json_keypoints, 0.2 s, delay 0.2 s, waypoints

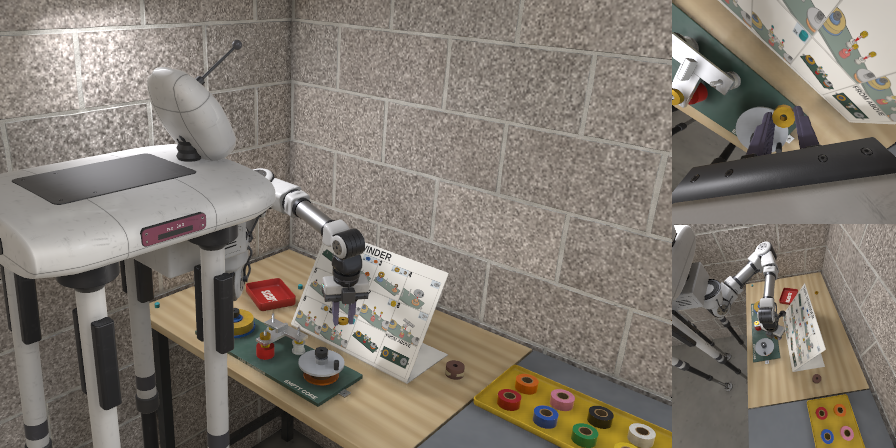R 516 -148 143, 7 9 -99, 81 -58 1, 28. Base. Camera -628 -1146 996, 69 63 -36, 68 -73 3
{"arm": {"points": [507.0, -158.9, 262.5, 496.2, -133.8, 143.2, 535.4, -161.8, 143.5]}, "base": [0.0, 0.0, 0.000]}

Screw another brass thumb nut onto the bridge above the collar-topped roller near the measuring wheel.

{"arm": {"points": [508.0, -158.4, 262.1, 508.5, -141.4, 142.9, 525.2, -153.3, 143.0]}, "base": [-32.1, 66.7, -0.003]}
